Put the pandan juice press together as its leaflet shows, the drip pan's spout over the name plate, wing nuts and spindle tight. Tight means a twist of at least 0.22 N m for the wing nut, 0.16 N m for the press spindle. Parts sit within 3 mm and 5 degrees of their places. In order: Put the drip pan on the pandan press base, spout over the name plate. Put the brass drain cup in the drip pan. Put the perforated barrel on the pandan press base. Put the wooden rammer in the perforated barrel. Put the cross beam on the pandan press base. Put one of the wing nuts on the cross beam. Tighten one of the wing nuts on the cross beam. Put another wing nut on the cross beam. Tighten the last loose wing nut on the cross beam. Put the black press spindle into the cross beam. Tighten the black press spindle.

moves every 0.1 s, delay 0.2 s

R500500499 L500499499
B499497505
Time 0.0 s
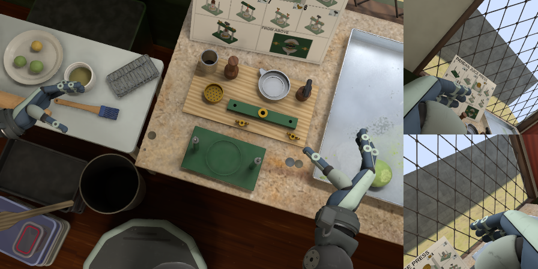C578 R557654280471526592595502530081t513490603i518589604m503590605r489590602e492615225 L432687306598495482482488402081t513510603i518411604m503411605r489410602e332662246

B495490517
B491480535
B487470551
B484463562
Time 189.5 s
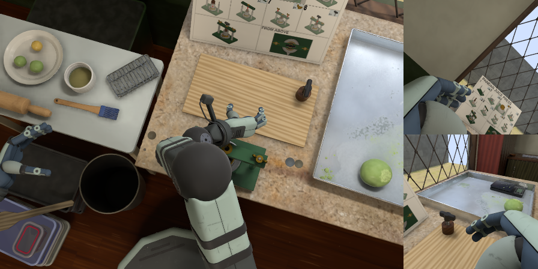C578 R529731318516570569598500478064t512501605i520577605m505577605r492534555e501642266 L421687283598495519518488402081t513510603i518411604m503411605r489410602e350662192

B508458461
B509447451
B510440445
B511438443
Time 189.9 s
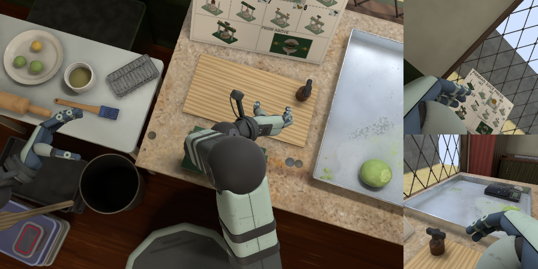C578 R551731320522570568595500470064t512501605i520577605m505577605r492534555e515642269 L441687294599495511510488401081t513510603i518411604m503411605r489410602e361662206

B510441445
B509448450
B508458460
B506471473
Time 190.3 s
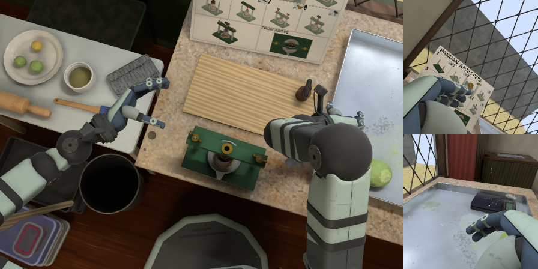C578 R602731316533571563589500454064t512501605i520577605m505577605r492534555e560642272 L489687310600496493493488401081t513510603i518411604m503411605r489410602e396662240

B503486487
hold
hold
hold
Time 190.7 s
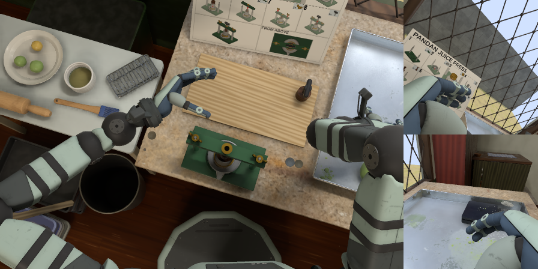C578 R616731314536571561586500449064t512501605i520577605m505577605r492534555e572642272 L503687313599496488488488401081t513510603i518411604m503411605r489410602e406662248

hold
hold
hold
hold
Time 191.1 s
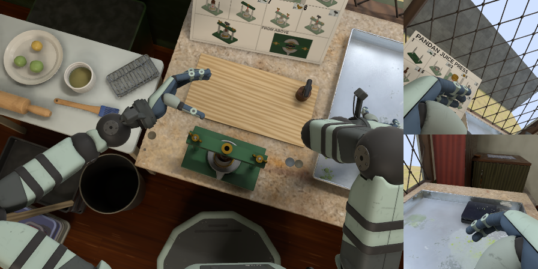C578 R615731314536570561586500449064t512501605i520577605m505577605r492534555e572642272 L502687313599495488488488401081t513510603i518411604m503411605r489410602e406662248

hold
hold
hold
R499499501499495501500t500502500i500497500m500497500 L496500499501500502500
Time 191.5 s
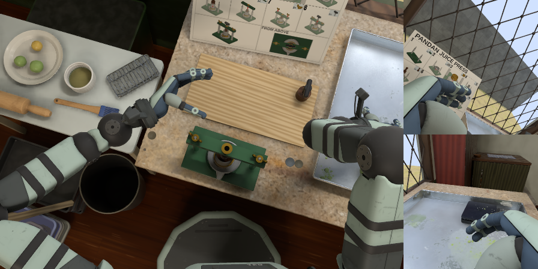C578 R615731314536570561586500449064t512501605i520577605m505577605r492534555e572642272 L502687313599495488488488401081t513510603i518411604m503411605r489410602e406662248

R497498503497488502500t500506500i500494500m500494500 L488502498501499505500
R494496504495479502500t500509500i500491500m500491500 L475506497502499510500
R491494507494471503500t500511500i500490500m500489500 L464510496503498514500
R490495509493467503500t500503500i500499500m500499500 L457516497505498517500
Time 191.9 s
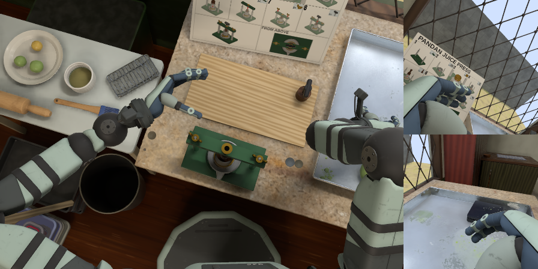C578 R613730315525573563593500464054t512505605i520572605m505572605r492534555e574638270 L497688313599503489490489401081t513510603i518411604m503411605r489410602e403662243

R489496510492467502500t501507500i500497500m500497500r500500499 L457521497505498518500
R489497511492467500500t500501500i500498500m500498500r500500501 L458525497504498519500
R489498512492466500500t500504500i500496500m500496500 L459526496503498519500
R489499511492465499500t500503500r500500501 L458522494503498519500
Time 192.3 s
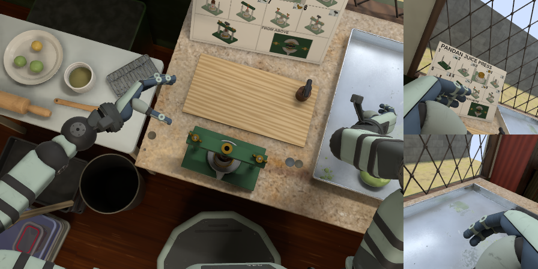C578 R607729320493580559599500511042t513513605i520567605m505567605r492534555e586631261 L478698313596528494495494400081t513510603i518411604m503411605r489410602e398663231

R489499511493466498500t501510499i500495500m500495499r500500498 L458515494503498519500
R490499510494471497500t500499500i500499500m500499500r500500499 L463508495503498516500
R491499508495477498500t500499500 L471503497502499512500e495507485
R491500507496480498500r500500501 L474501497501499511500e492527489
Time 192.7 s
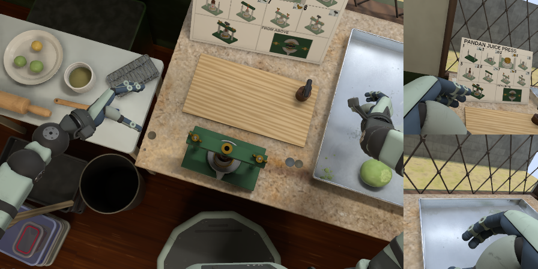C578 R602729324472586542584501554032t513518604i520563605m505562605r492534555e601631252 L460705311586551499500498400081t513510603i518411604m503411605r489410602e395664221

R491501508496477497500m500501500 L476499497501499509500e492533491
R488501510495471495500 L479499496501499508500e495523494
R487502512495467494500 L487499497501499506500e498510497
R486503512495466494500 L495499498
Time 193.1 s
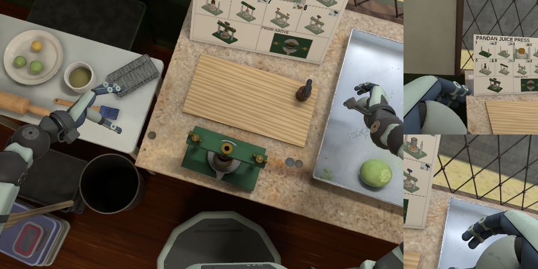C578 R598729327465589528565502576037t513515605i520564605m505564605r492534555e606632251 L451706311579561501501499400081t513510603i518411604m503411605r489410602e392674217

R486505512496466494500
R484504512497465493500
R484505511498465493500
R484505510499465493500
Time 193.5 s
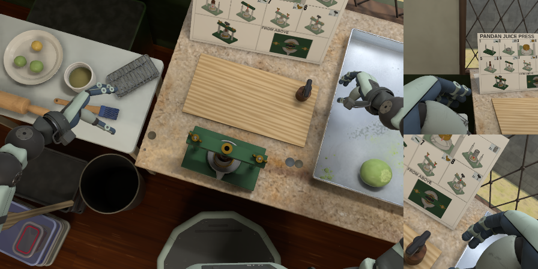C578 R592731332466594505523503597037t513515605i520564605m505564605r492534555e608636253 L449706310577564502502500400081t513510603i518411604m503411605r489410602e392677216

R485507510501466493500 L500499498
R485508509502466493500
R485509508502466493500
R485510508503466493500
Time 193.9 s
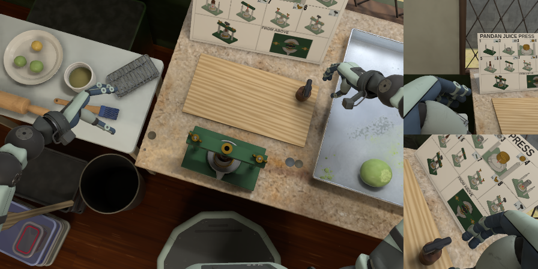C578 R585734337480597489467504594037t513515605i520564605m505564605r492534555e604643264 L449706310577564502502500400081t513510603i518411604m503411605r489410602e392677216

R486511507504466494500
R487512506505466495500
R489513505506467496500
R490514504507467496500
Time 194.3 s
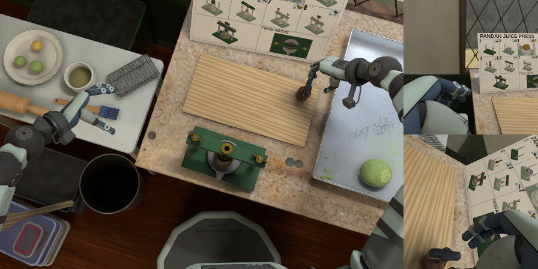C578 R580738340495599488431505572037t513515605i520564605m505564605r492534555e600649270 L448706310577564502502500400081t513510603i518411604m503411605r489410602e392677216

R492513502506471497500
R495510500504479498500
R498506499502488499500
R499502499501495500500
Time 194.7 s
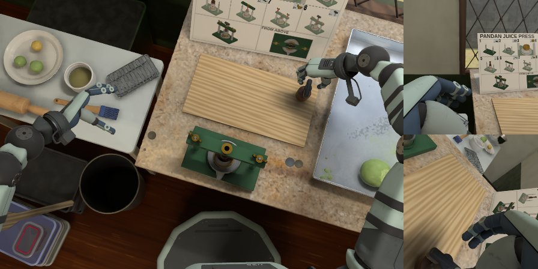C578 R576744342505600497406505533037t513515605i520564605m505564605r492534555e596661277 L448706310577564502502500400081t513510603i518411604m503411605r489410602e392677216

hold
hold
hold
hold
hold
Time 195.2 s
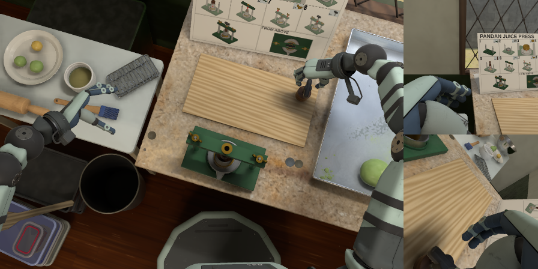C578 R576745342505600498404505529037t513515605i520564605m505564605r492534555e596662278 L448706310577564502502500400081t513510603i518411604m503411605r489410602e392677216

L501499497
hold
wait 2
R502505499
R503512499
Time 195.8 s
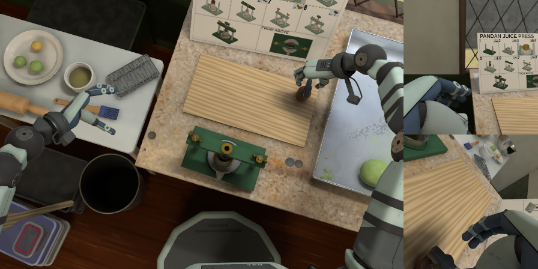C578 R576745342505600498405505529037t513515605i520564605m505564605r492534555e596662278 L449706310577564502502500400081t513510603i518411604m503411605r489410602e392678216

R503518499
R503519500501500500500
R503516499
R502511499
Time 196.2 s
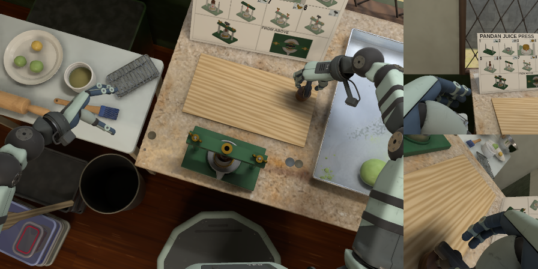C578 R577751343505600498405505529037t513515605i520564605m505564605r492534555e596667279 L449706310577564502502500400081t513510603i518411604m503411605r489410602e392678216

R501505499
hold
hold
Rt500502500i500498500m500498500
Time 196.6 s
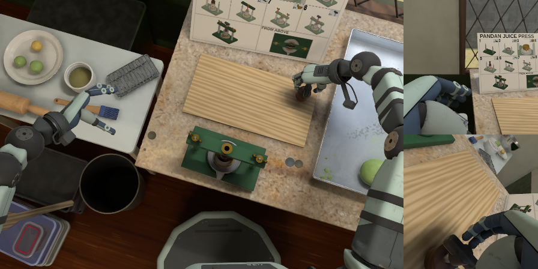C578 R577754343505600499405505529037t513515605i520564605m505564605r492534555e596669280 L449706310577564502502500400081t513510603i518411604m503411605r489410602e392678216

Rt500505500i500495500m500495500
Ri500495500
Rt500505500i500495500m500495500
Rt500504500i500494500m500495500
Rt500504500i500494500m500495500
Rt500504500i500494500m500495500
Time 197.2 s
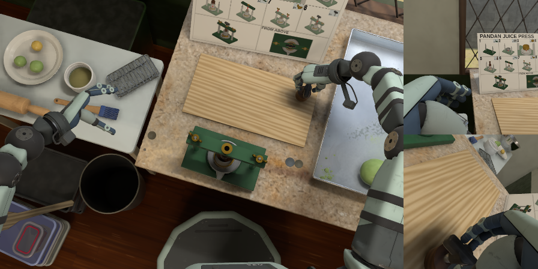C578 R577754343505600499405505529026t513520605i520558605m505558605r492534555e596669280 L449706310577564502502500400081t513510603i518411604m503411605r489410602e392678216

Rt500505500i500494500m500495500
Rt499500500i500496500m500495500
Rt500499500i500499500m500495500
Rt500503499i500497499m500499500
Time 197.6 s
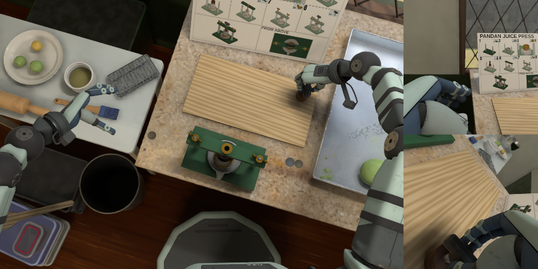C578 R577754343505600499405505529018t513523605i520553606m505553605r492534555e596669280 L449706310577564502502500400081t513510603i518411604m503411605r489410602e392678216

Rt501514497i499494498m500498498r500500499
Rt502522494i498490497m500495497r500500497
Rt502519494i498491497m500494497
Ri498490497m500492497
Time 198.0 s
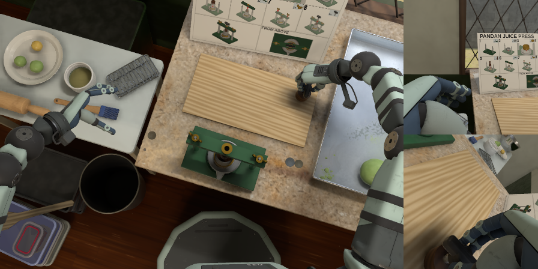C578 R577754343505600499405505529016t513522605i520551606m505551605r492534555e596669280 L449706310577564502502500400081t513510603i518411604m503411605r489410602e392678216

Rt502517494i498489496r500500498
Rt502518494i498488496r500500498
Rm499492496r500500498
Rr500500498
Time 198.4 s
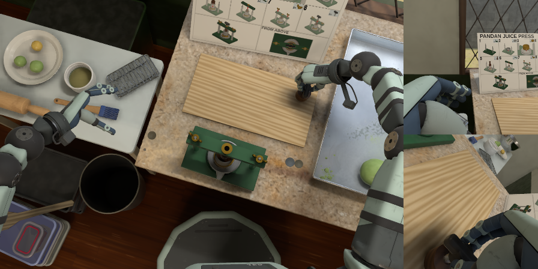C578 R577754343505600499405505529014t512525604i520552606m505551605r492534551e596669280 L449706310577564502502500400081t513510603i518411604m503411605r489410602e392678216

Rr500500498
R501496499t503519494r500500498
R501490499
R500483498
R497478496t502520493m500492496r500501499
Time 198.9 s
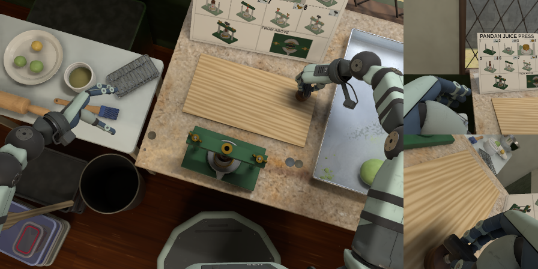C578 R578753343505600499405505529014t513525605i520552606m504551605r492534549e596668280 L449706310577564502502500400081t513510603i518411604m503411605r489410602e392678216

R490473490t502521492i498487495m500491496
R483472484t503523492i498486495m500490496
R475471477r500501499
R469472472 L500499498
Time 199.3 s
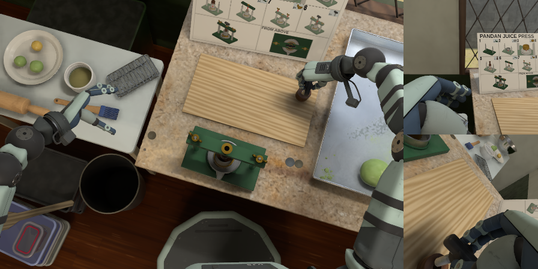C578 R574743339505600499405505529014t512525604i521551606m505551605r492535548e594657277 L449706310577564502502500400081t513510603i518411604m503411605r489410602e392678216

R466472470500501499500t503523491m500490495
R466473470
R466474470
R465475469499501500500
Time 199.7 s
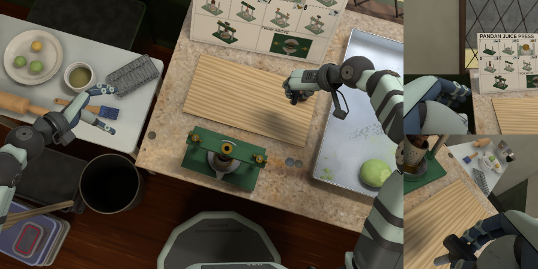C578 R559732328506600499405506530014t512525604i522551606m505551605r492536547e586640269 L449706310577564502502500400081t513510603i518411604m503411605r489410602e392677216

R465476469
R464477468
R463479468500501501500
R463481469e484481477
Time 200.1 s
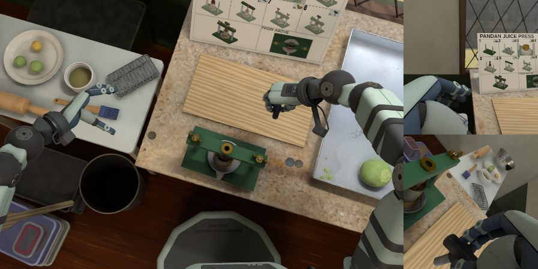C578 R546723317506600498405506531013t512525604i522551606m505551605r492536547e579631262 L449706310577564502502500400081t513510603i518411604m503411605r489410602e392677216

R463484469500501500500e483484478
R463486468
R464490469500501500500t504522492r500501500
R467494473
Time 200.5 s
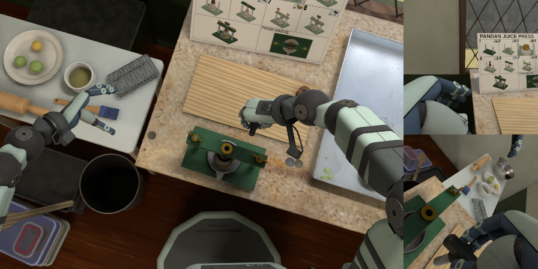C578 R528715303505600499406506532013t512525604i522551606m505551605r492536547e569621249 L449706310577564502502500400081t513510603i518411604m503411605r489410602e392677216

R476498481
R487500488i496486494
R495501494
hold
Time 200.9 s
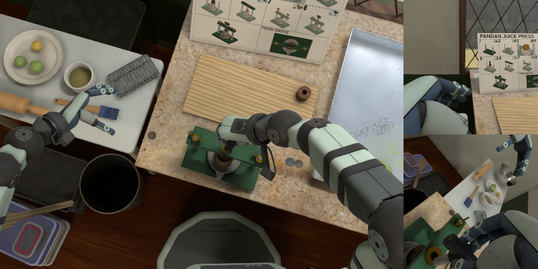C578 R517714295506600499406506533014t513525604i522551606m505551605r492537547e564619244 L448706310577564502502500400081t513510603i518411604m503411605r489410602e392677216

hold
hold
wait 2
R502498500
hold
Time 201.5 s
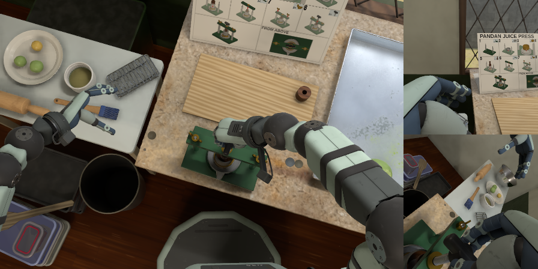C578 R516714294505600498406505533014t513525604i521552606m505551605r492537547e563619244 L448706310577564502502500400081t513510603i518411604m503411605r489410602e392677216

hold
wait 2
R500500500501500502500
R499502500502500503500
R500503500502501502500
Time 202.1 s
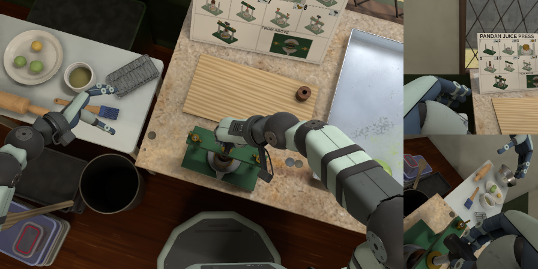C578 R516714294505600498406505533014t513525604i521552606m505551605r492537547e563619244 L449706310577564502502500400081t513510603i518411604m503411605r489410602e392677216

R501504500502500501500
R501504499501500501500
R501504499
R501503499
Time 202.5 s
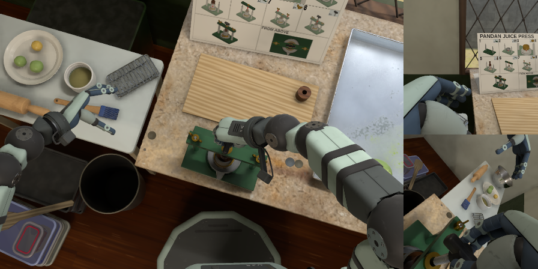C578 R516715295502600501406502533014t513525604i521552606m505551605r492537547e563619245 L449706310577564502502500400081t513510603i518411604m503411605r489410602e392677216

R501503499
R501503499
R501504499
R501505499
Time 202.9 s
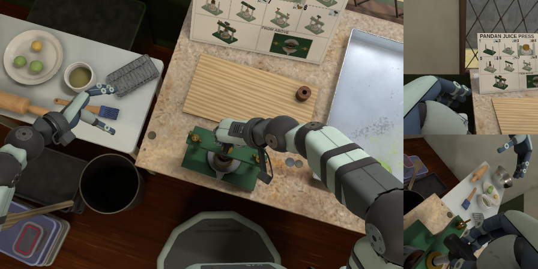C578 R516717295502600501406501534014t513525604i521552606m505551605r492537547e563620246 L449706310577564502502500400081t513510603i518411604m503411605r489410602e392677216

R501505499
R501504499
R501503499
R501502498
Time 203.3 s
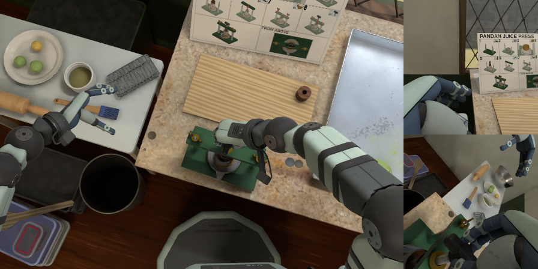C578 R516719295502600501406501534014t513525604i521552606m505551605r492537547e563621248 L449706310577564502502500400081t513510603i518411604m503411605r489410602e392677216

R501499499
hold
hold
hold
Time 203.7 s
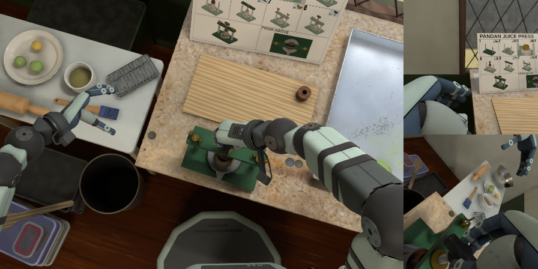C578 R516720295502600501406501533014t514524605i520551605m505550604r492537547e563621248 L449706310577564502502500400081t513510603i518411604m503411605r489410602e392677216

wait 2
Rt501515496i498491498m500495498
Rt500503500i500499500m500499500
Rt500499500i500501500m500501500
R500499499
Rt500500499i500501499m500501499
R501499499t500500499m500502500
Rt500497499i500504500m500504500
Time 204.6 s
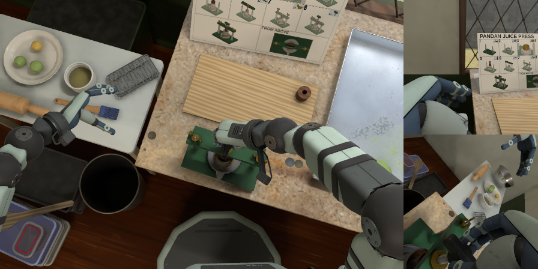C578 R516720295502600501406501534018t513522605i521553606m505551605r492537547e562621248 L449706310577564502502500400081t513510603i518411604m503411605r489410602e392677216

Rt500494499i500508500m500508500r500498503
Rt500491500i499510500m500511501r500499504
Rt500490500i499511500m500513501r500499504
Rt500490500i499512500m500513500r500499505
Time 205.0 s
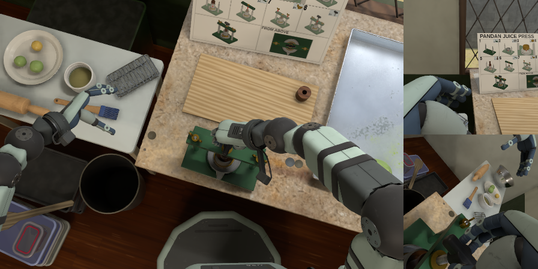C578 R516719295502600501406501533027t513518604i521558605m505557604r492535548e563621248 L448706310577564502502500400081t513510603i518411604m503411605r489410602e392677216

Rt500490500i500512500m500512500
Rr500499504
hold
hold
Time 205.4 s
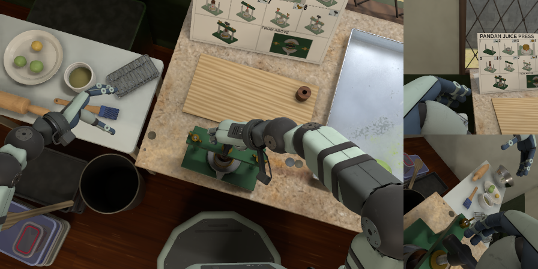C578 R516719295502600501406501534055t513505604i520573605m505573605r492534554e563621248 L449706310577564502502500400081t513510603i518411604m503411605r489410602e392677216

hold
R500499499
R497499500499500499500
R494499500498500498500
R492500499498500498500
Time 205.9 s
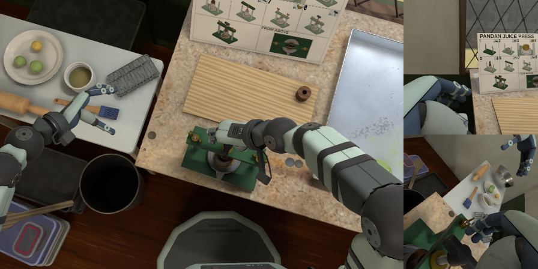C578 R515719295502600501406502534058t513504604i520575605m505574605r492534556e562621248 L449706310577564502502500400081t513510603i518411604m503411605r489410602e392677216

R490500496498500498500
R487500491
R483500488e495500499
R479500493e497503504
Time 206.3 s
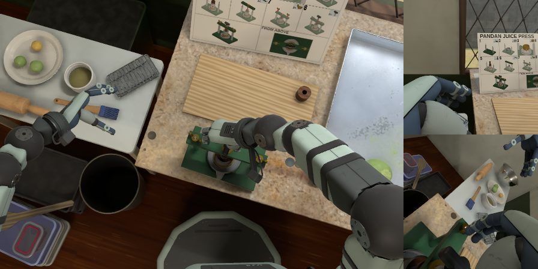C578 R510719294505600498406505533058t513504604i520575605m505574605r492534556e558621247 L448706310577564502502500400081t513510603i518411604m503411605r489410602e392677216

R478499503t500501500
R481500512
R488500518t500504501
R498501522t499504501
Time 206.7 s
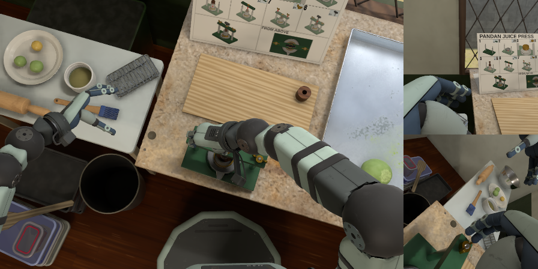C578 R503719293505600498406506534061t513501604i520575605m505574605r492534556e557622249 L449706310577564502502500400081t513510603i518411604m503411605r489410602e392677216

R508500522t498504501
R517500516t497503500
R523500508
R525500498
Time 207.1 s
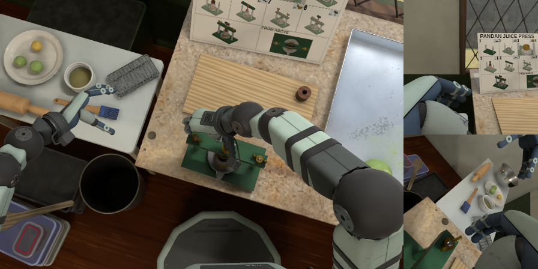C578 R502720302505600498406505534056t515506605i520575605m505574605r492534556e556626254 L448706310577564502502500400081t513510603i518411604m503411605r489410602e392677216

R522500489t497498499
R516500481t498497499
R508500477t499495499
R498500476t501494500
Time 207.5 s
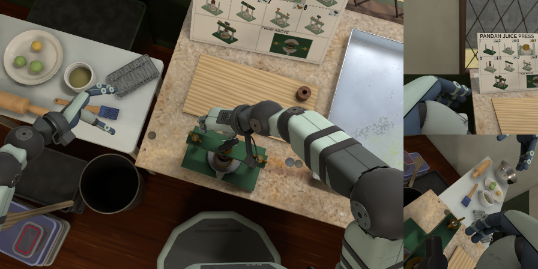C578 R511720301505600498406505534053t511509605i520575605m505574605r492534556e561625253 L449706310577564502502500400081t513510603i518411604m503411605r489410602e392677216

R489500479t503494500
R481500485
R477500495t506499501
R477500506t506501501
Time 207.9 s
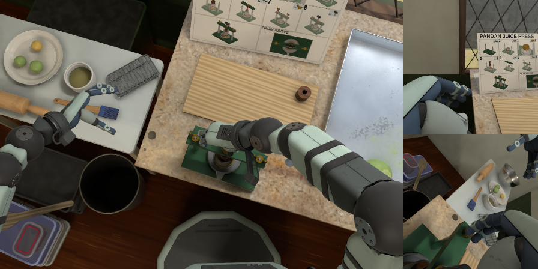C578 R509720293505600498406505533061t508501604i520575605m505574605r492534556e561622249 L449706310577564502502500400081t513510603i518411604m503411605r489410602e392677216

R482500514t504503501e496510515
R491500520t502506500e505511519
R502500523t500506500e507510517
R511500521t498506500e508508513
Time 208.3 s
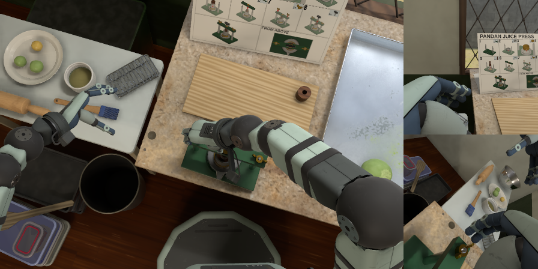C578 R501721297505600498406506534062t516500604i520575605m505574605r492534556e557625253 L448706310577564502502500400081t513510603i518411604m503411605r489410602e392677216

R518500514t496504500
R523500505
R524500495t495500500
R521500487
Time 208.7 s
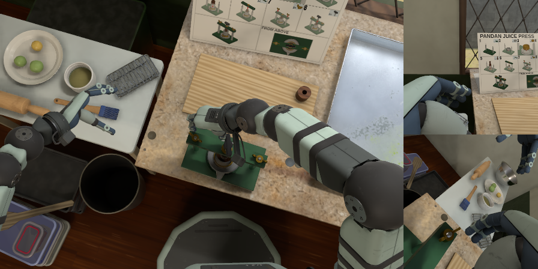C578 R507721303505600498406505534055t515507605i520575605m505574605r492534556e561627256 L448706310577564502502500400081t513510603i518411604m503411605r489410602e392677216

R515500480t497497500
R505500476t499495500
R495500476t501494500
R486500480t503494500
